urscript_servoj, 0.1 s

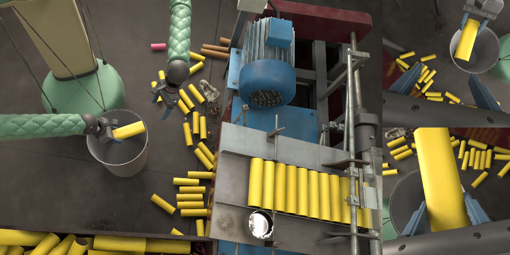R joints 69 11 -131 89 44 -22 -160, 570 145 617, 5 47 -88, 100 3 8, 59. L joints -4 42 -8 115 60 -79 118, 594 348 821, 19 -43 -89, -98 -13 -14, 84. Torso joints 815. Camera 1121 190 1954, -33 21 -92, 35 93 9
servoj([1.2075, 0.1882, -2.2869, 1.5576, 0.7701, -0.3757, -2.7972]) # right
rq_move(117) # right
servoj([-0.0691, 0.7271, -0.1390, 2.0039, 1.0452, -1.3820, 2.0554]) # left
rq_move(60) # left
set_torso([0.815])

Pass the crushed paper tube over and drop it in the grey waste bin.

servoj([1.1076, 0.2071, -2.2608, 1.5105, 0.6847, -0.3905, -2.7522]) # right
rq_move(125) # right
servoj([-0.0718, 0.7321, -0.1319, 2.0022, 1.0536, -1.3826, 2.0503]) # left
